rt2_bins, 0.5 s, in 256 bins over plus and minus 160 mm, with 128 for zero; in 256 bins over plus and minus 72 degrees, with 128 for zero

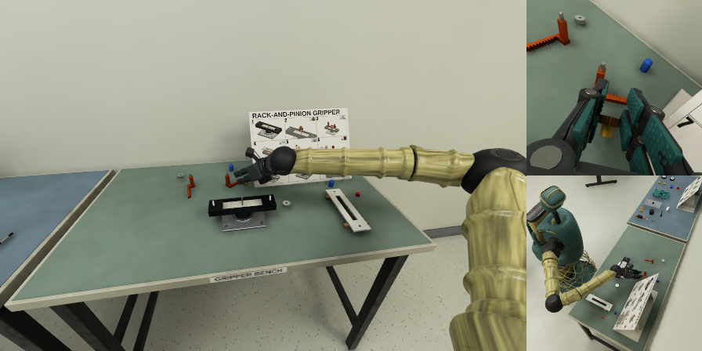R 818 -114 64, 69 45 -57, 54 -84 -1, 26. Head -14 32. Camera 137 -23 489, 82 -21 -53, -24 -97 0

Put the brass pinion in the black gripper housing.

0 100 131 127 116 147 125 255 128 128
